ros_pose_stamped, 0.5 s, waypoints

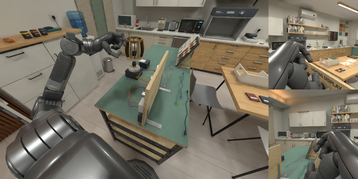R 384 -331 453, 38 79 -49, 78 1 62, 15, tips 17 25 107, 17 68 108, 6 43 75, -10 40 66, -22 39 60. L 388 335 453, 38 -79 -48, -79 0 -62, 15, tips 18 -26 107, 17 -68 108, 7 -44 74, -10 -41 66, -21 -39 60. Base. Head 35 44. Camera 59 50 610, 59 41 -69, 57 -82 0
right_pose: {position: {x: 0.3837, y: -0.3307, z: 0.4531}, orientation: {x: -0.496, y: -0.706, z: -0.499, w: 0.084}}
right_gripper: {position: 0.0155}
right_thumb: {thumb_x: 0.0172, thumb_y: 0.0254, thumb_z: 0.1065}
right_index: {index_x: 0.0172, index_y: 0.0685, index_z: 0.1076}
right_middle: {middle_x: 0.0064, middle_y: 0.0434, middle_z: 0.0747}
right_ring: {ring_x: -0.0098, ring_y: 0.0402, ring_z: 0.0662}
right_little: {little_x: -0.0217, little_y: 0.0391, little_z: 0.0598}
left_pose: {position: {x: 0.3877, y: 0.3350, z: 0.4529}, orientation: {x: 0.499, y: -0.702, z: 0.501, w: 0.086}}
left_gripper: {position: 0.0151}
left_thumb: {thumb_x: 0.0176, thumb_y: -0.0258, thumb_z: 0.1068}
left_index: {index_x: 0.0172, index_y: -0.0680, index_z: 0.1076}
left_middle: {middle_x: 0.0067, middle_y: -0.0437, middle_z: 0.0742}
left_ring: {ring_x: -0.0096, ring_y: -0.0407, ring_z: 0.0663}
left_little: {little_x: -0.0209, little_y: -0.0394, little_z: 0.0597}
base: {forward: 0.0000, left: 0.0000, turn_left: 0.000}
head: {pan: 0.608, tilt: 0.761}

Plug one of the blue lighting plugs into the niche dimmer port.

right_pose: {position: {x: 0.3833, y: -0.3304, z: 0.4533}, orientation: {x: -0.496, y: -0.706, z: -0.499, w: 0.084}}
right_gripper: {position: 0.0153}
right_thumb: {thumb_x: 0.0173, thumb_y: 0.0254, thumb_z: 0.1065}
right_index: {index_x: 0.0172, index_y: 0.0686, index_z: 0.1077}
right_middle: {middle_x: 0.0062, middle_y: 0.0436, middle_z: 0.0752}
right_ring: {ring_x: -0.0099, ring_y: 0.0403, ring_z: 0.0667}
right_little: {little_x: -0.0213, little_y: 0.0390, little_z: 0.0590}
left_pose: {position: {x: 0.3874, y: 0.3352, z: 0.4529}, orientation: {x: 0.500, y: -0.702, z: 0.501, w: 0.086}}
left_gripper: {position: 0.0147}
left_thumb: {thumb_x: 0.0175, thumb_y: -0.0258, thumb_z: 0.1067}
left_index: {index_x: 0.0168, index_y: -0.0677, index_z: 0.1076}
left_middle: {middle_x: 0.0067, middle_y: -0.0437, middle_z: 0.0743}
left_little: {little_x: -0.0207, little_y: -0.0394, little_z: 0.0598}
base: {forward: -0.0001, left: -0.0806, turn_left: 0.202}
head: {pan: 0.607, tilt: 0.759}
